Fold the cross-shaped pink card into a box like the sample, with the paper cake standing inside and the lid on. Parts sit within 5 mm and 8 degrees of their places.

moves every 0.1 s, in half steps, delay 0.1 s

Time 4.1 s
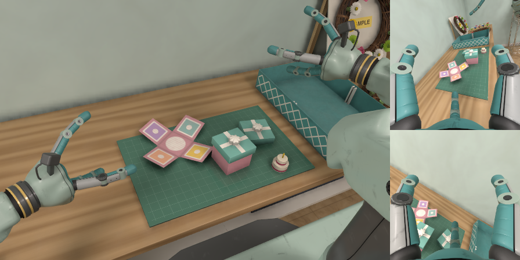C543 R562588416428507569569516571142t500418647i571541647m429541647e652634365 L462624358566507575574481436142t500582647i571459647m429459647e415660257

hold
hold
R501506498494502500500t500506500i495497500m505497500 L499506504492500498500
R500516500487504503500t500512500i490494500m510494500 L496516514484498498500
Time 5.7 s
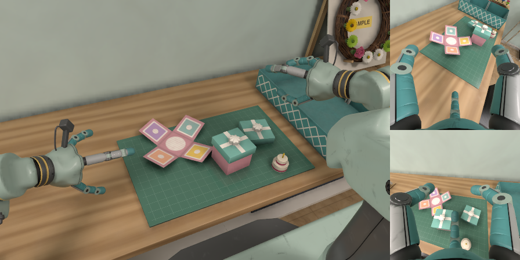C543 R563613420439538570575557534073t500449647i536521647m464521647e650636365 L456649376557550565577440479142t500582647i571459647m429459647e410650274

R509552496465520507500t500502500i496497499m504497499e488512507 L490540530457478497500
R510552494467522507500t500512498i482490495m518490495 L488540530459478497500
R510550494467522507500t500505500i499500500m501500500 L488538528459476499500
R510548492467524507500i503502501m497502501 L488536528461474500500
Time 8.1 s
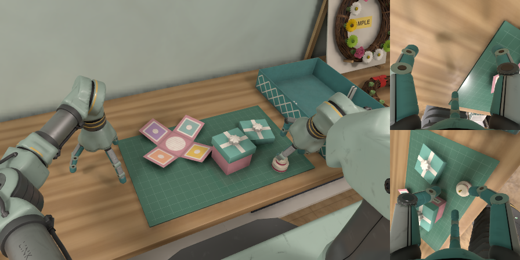C543 R578663406488589543526545415062t500461647i533519647m467519647e651630367 L447675396501600503519497598142t500582647i571459647m429459647e428622326

R505516489 L500504500
R502506494498504499500
R499500496
hold
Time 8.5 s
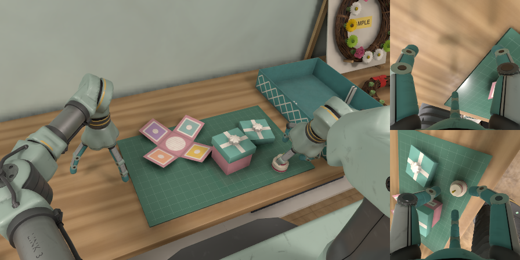C543 R579666405491591541521542412062t500461647i533519647m467519647e651629367 L447676397497600499512502599142t500582647i571459647m429459647e431620329

hold
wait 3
R499494496 L499496496
hold
hold
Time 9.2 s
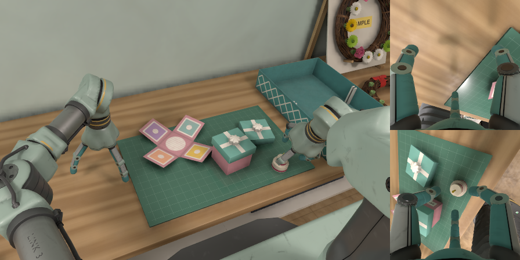C543 R579666405491591541520542412062t500461647i533519647m467519647e651629367 L448676397497600499512502599142t500582647i571459647m429459647e431621329

L499496496
hold
R499496498
hold
R498508499
R496530505500502500500
R495550509
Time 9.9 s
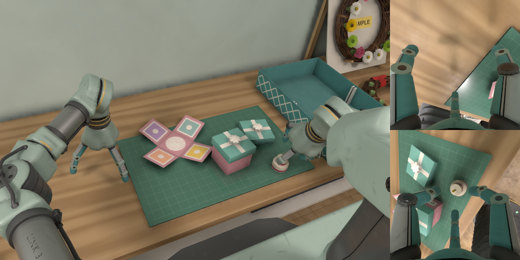C543 R579666405491591541520542412062t500461647i533519647m467519647e651629367 L448675396497600499512502599142t500582647i571459647m429459647e431620329

R494562513
R496560514
R497554512e497520495
R498538508e498508499
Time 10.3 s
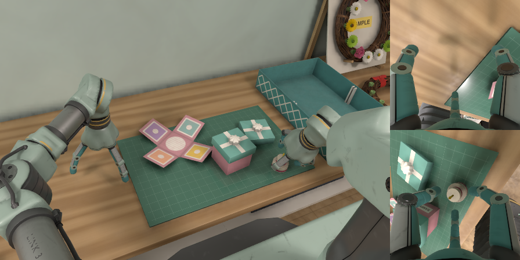C543 R578675407491591541520542411062t500461647i533519647m467519647e650634366 L447675396497600499512502599142t500582647i571459647m429459647e431620329

Re499500502
R498506499
hold
Rt500505500i495497500m505497500
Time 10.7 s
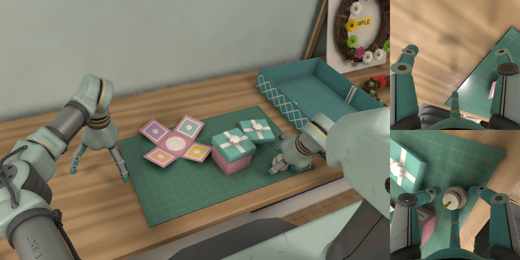C543 R578680408491591541520542411062t500461647i533519647m467519647e650635366 L448675396497600499512502599142t500582647i571459647m429459647e431621329

R499496498
Rt500505500
Rt500505500i495497500m505497500
Rt500505500i495497500m505497500
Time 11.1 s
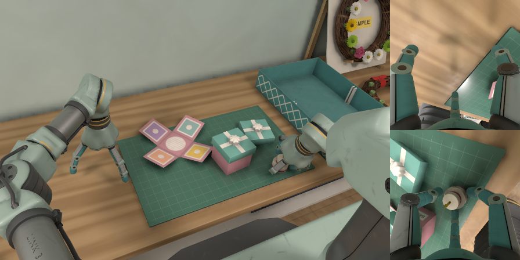C543 R578681408491591541520542411053t500465647i530517647m470517647e650635366 L447675396497600499512502599142t500582647i571459647m429459647e431621329

Rt500505500
Rt500505500i495497500m505497500
Rt500505500i499500500m501500500
Rt500502499i497498499m503499499
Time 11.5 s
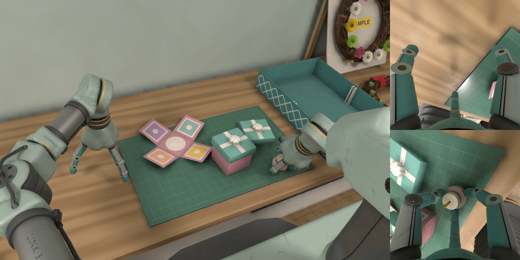C543 R578680408491591541520542411043t500471647i525514647m475514647e650635366 L447675396497600499512502599142t500582647i571459647m429459647e431621329

Rt500504498i493496497m507496497
hold
hold
hold
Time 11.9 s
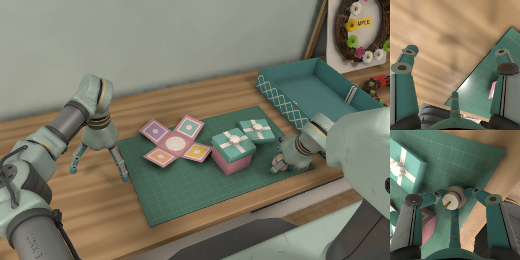C543 R578680408491591541520542411041t500472646i525514647m475514647e650635366 L448675396497600499512502599142t500582647i571459647m429459647e431621329

R499476498
R499450498i494497498
R501414498
R501390498
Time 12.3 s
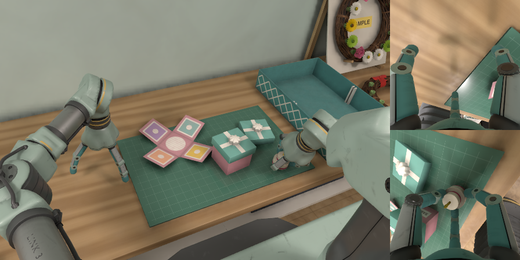C543 R577678408491591541520542411040t500472646i525514647m475514647e650633367 L448675396497600499512502599142t500582647i571459647m429459647e431621329

R499374498
R492372498
R465392507500494500500e460448549
R430420514500488500500e435452563
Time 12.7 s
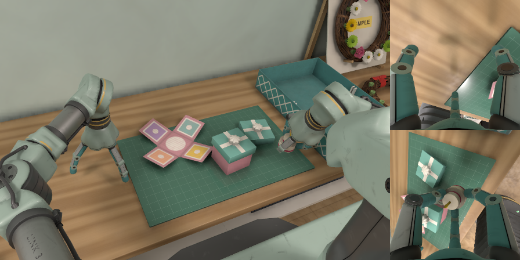C543 R577659408491591541520542412040t500472646i525514647m475514647e649625371 L448675396497600499512502599142t500582647i571459647m429459647e431621329

R398454524500484500500e416464570
R381476527500480500500e400470570
R374490530500480500500e395474565
R372496529502478501500e397478557
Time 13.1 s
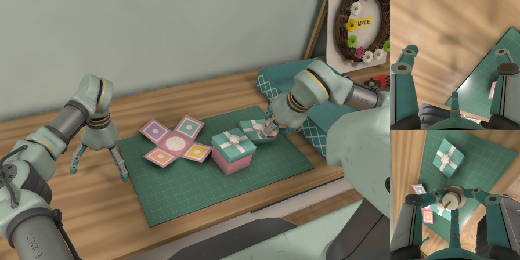C543 R560649413487591540528542414040t500472646i525514647m475514647e637618382 L447675397497600499512502599142t500582647i571459647m429459647e431620329

R371496531502478501500e391486551
R369498531502478501500e390482545
R369496531500478500500e386484539
R369496531501480502500m507498498
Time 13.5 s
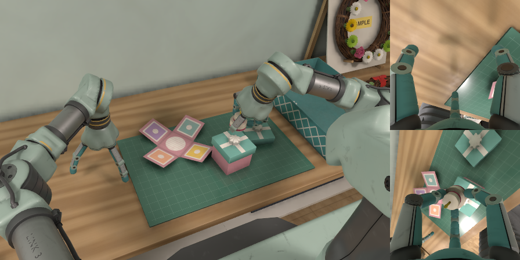C543 R539649418482591538539542418040t500472646i525514647m475514647e619614390 L447675396497600499512502599142t500582647i571459647m429459647e431620329

R372496529501480502500
R372496529502478501500e387494519
R371496531502478501500e384480514
R376500530502478501500e384488508
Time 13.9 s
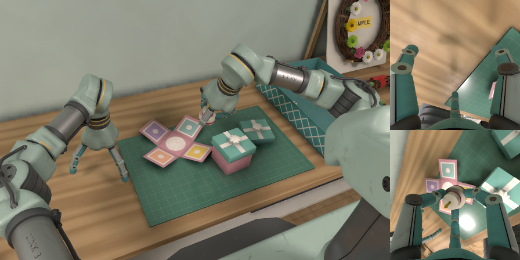C543 R517649423478591535548542423040t500472646i525514647m476514647e600612395 L447675396497600499512502599142t500582647i571459647m429459647e431620329

R394512525501482502500e402502502
R416528518499486502500e422520497
R449548511
R476562504
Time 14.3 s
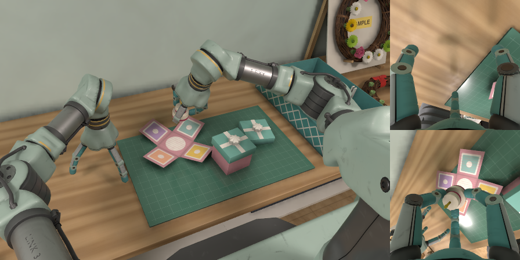C543 R499652428474591533556542428040t500472646i525514647m476514647e584611396 L447676396497600499512502599142t500582647i571459647m429459647e431621329

R494570500502498501500
R501576498
R501576496i493498498e502542494
R502574499e497536495
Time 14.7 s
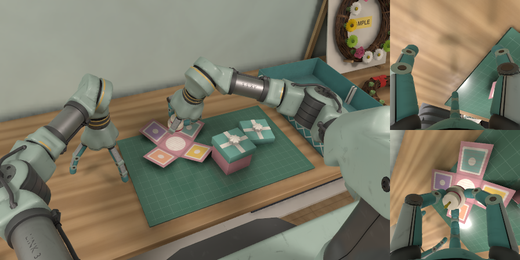C543 R497664428474591533557542429040t500472646i525514647m476514647e581618395 L447675396497600499512502599142t500582647i571459647m429459647e431620329

R502566499
R503556497
R501536496
hold
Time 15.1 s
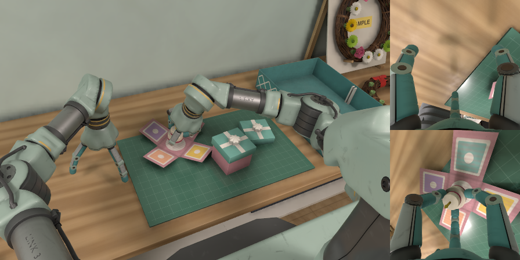C543 R497675428473591533557542429040t500472646i524514647m476514647e582624394 L447676396497600499512502599142t500582647i571459647m429459647e431620329

hold
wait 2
R502504499
R505512497
R505516497
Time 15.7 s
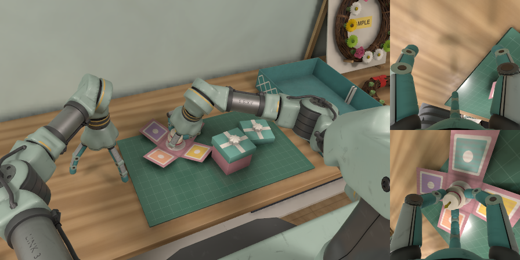C543 R497677428473591533557542429040t500472646i524514647m476514647e582625394 L447675396497600499512502599142t500582647i571459647m429459647e431620329

R502516499t500502499i495498498m505498498
Rt500501500i498499500m502499500
R501504498t500499500i501500500m499500500
Rt500498500i502501500m498501500
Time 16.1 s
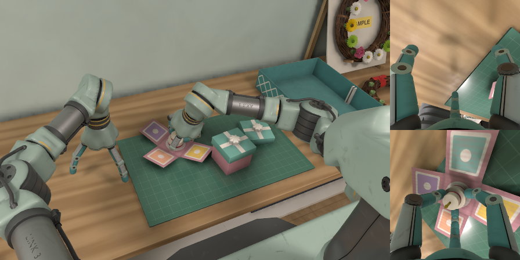C543 R497680428473591533557542429041t500472646i525515647m475514647e582627393 L447675396497600499512502599142t500582647i571459647m429459647e431620329

Rt500497500i503502500m497502500
Rt500496500i504503500m496503500
Rt500488500i510506500m490506500
Ri510506500m490506500
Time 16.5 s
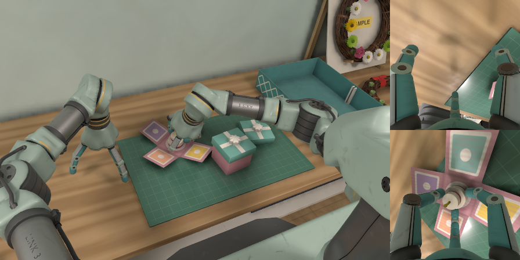C543 R497680428473591533557542429047t500469646i528516647m472516647e582627393 L447675396497600499512502599142t500582647i571459647m429459647e431620329

Rt500491501
Ri504502500
hold
hold
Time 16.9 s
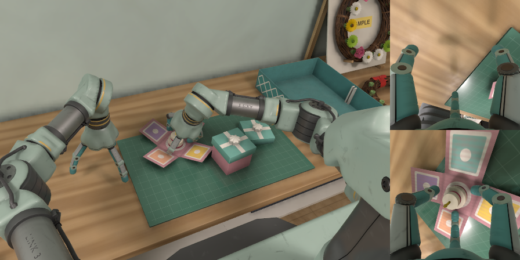C543 R497680428473591533557542429070t500457647i537522647m463522647e582627393 L447675396497600499512502599142t500582647i571459647m429459647e431620329

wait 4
R502496499
hold
hold
R502480499t500492500i507504500m493504500
R504464501501496496500t500484500i514508500m486508500
R506460508501488490500t500477500i520512500m480512500
R510468515501480482500t500473499i523513499m477513499
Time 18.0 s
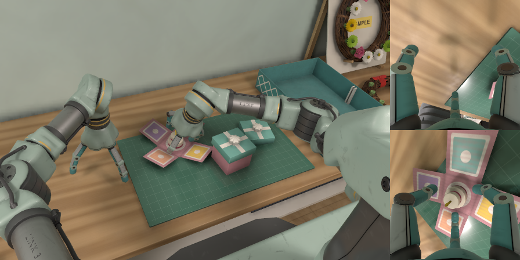C543 R498679428473591533557542429077t500453647i540523647m460523647e582626394 L447676396497600499512502599142t500582647i571459647m429459647e431620329

R513480522501474475500t500482499i517510499m483510499
R514488525500472471500t500489499
R513494527500470469500
R513494527500470469500
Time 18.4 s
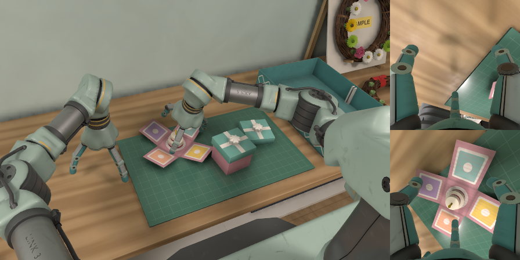C543 R500674432481593530571534438134t500425647i565538647m435538647e579619395 L447675396497600499512502599142t500582647i571459647m429459647e431620329

R513494527502468471500
R514494525502468471500t500501500
R516494525502468471500t500501500
R516494525500470469500
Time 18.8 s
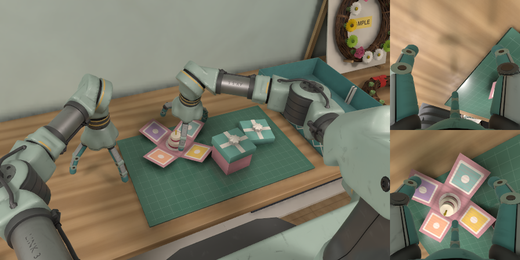C543 R502674436492596528586521453136t500423647i566538647m434538646e573613394 L447676396497600499512502599142t500582647i571459647m429459647e431620329

R516494525500470469500
R514494525502470469500
R514494525502468471500
R514496525502468471500
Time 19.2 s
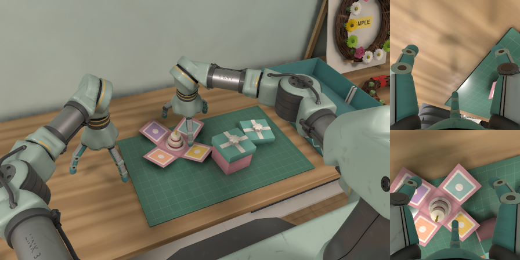C543 R505674441504596528595505469136t500424647i566538647m434538646e565609393 L447676396497600499512502599142t500582647i571459647m429459647e431620329

R516496525502470471500
R515498523501472473500
R512508518500478477500
R509518511500484484500
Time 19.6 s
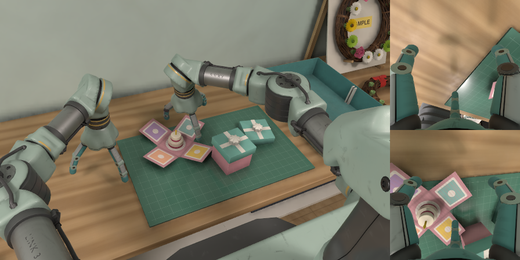C543 R507674446515594531598489487136t500424647i566538647m434538646e558608391 L447676396497600499512502599142t500582647i571459647m429459647e431620329

R507530504501490490500
R504532499
R497522489
R485510477500498500500
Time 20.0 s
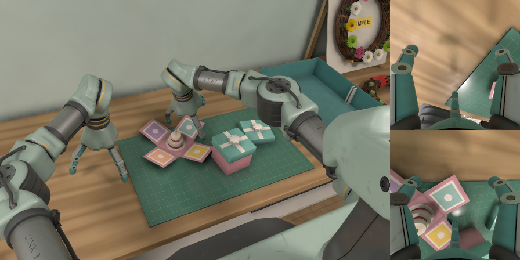C543 R508678448520593532598481494136t500424647i566538647m434538646e554610389 L447676396497600499512502599142t500582647i571459647m429459647e431620329

R472502465500494500500
R460498458500490500500
R453496454500486500500
R449496451500486500500
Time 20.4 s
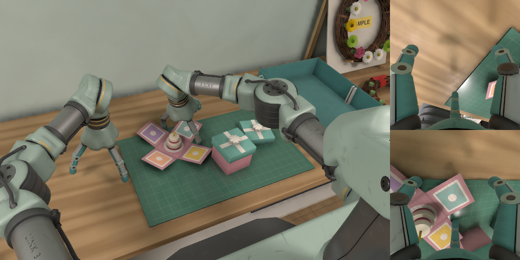C543 R505680444519593532598481496136t500424647i566538647m435538646e553611389 L447675396497600499512502599142t500582647i571459647m429459647e431620329

R450498449499484502500
R452498447499484502500
R456496450500486500500
R462494456500488500500t500496500i504502500m496502500
